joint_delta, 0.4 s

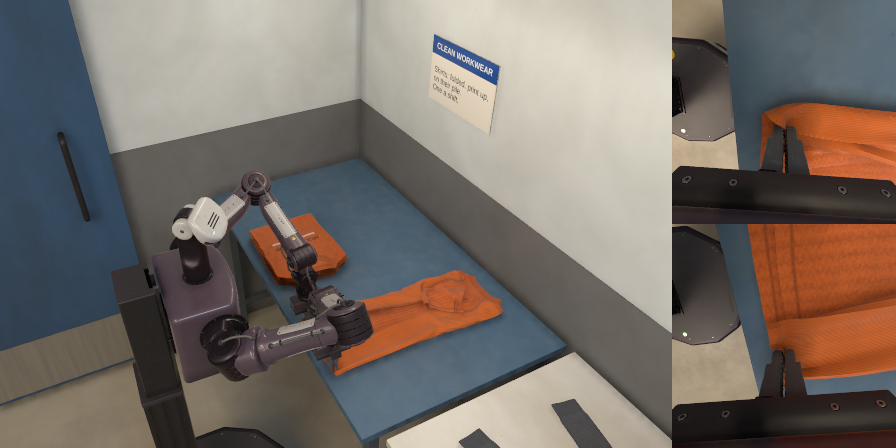R joints 113 25 -126 119 -58 3 91, 393 -93 818, 6 0 -100, 100 -2 6, 2. L joints 109 31 -121 118 -63 2 83, 403 111 818, 5 0 -100, 100 -2 5, 3. Torso joints 650. Base. Camera -86 -1214 2237, 33 74 -58, 91 -41 -1

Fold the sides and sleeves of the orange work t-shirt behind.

R509504509512489509514524 L507506507516492504510524 B500500500
